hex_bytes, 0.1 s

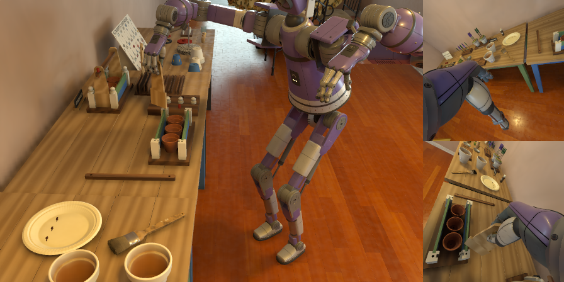R -205 595 1489, 2 100 0, -49 1 -87, 2, tips 17 41 124, 22 59 125, 4 58 123, -12 68 122. L 357 471 1036, 0 100 0, 83 0 55, 96, tips 15 12 123, 21 -106 124, 4 -106 125, -13 -107 122. Base. Camera 1663, 1 53 85, 100 -1 0

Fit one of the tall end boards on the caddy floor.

8C08E77FB80A80E71FFFF800800800800800800800800800800800800800800800800800800000800800800800800800800800800800800800800800800
